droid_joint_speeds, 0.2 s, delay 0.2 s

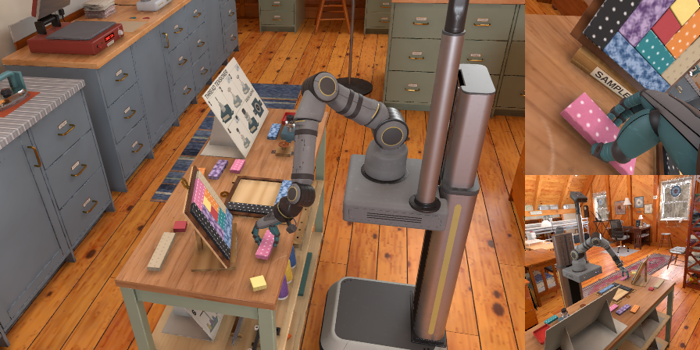R joints -12 50 43 114 76 -55 -51, 394 286 802, 0 0 -100, 100 -6 0, 34, tips 13 14 105, 18 61 105, 3 61 105. Torso joints 549. Base. Camera 103 1377 1796, 22 -81 -55, -97 -23 -5

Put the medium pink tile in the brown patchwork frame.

[0.62, -0.38, 0.10, 0.23, -0.01, 0.37, -0.36, 0.76, 0.000, 0.000, 0.000, 0.000, 0.000, 0.000, 0.000, 0.000, 0.000, 0.002, 0.000, 0.000, 0.00]
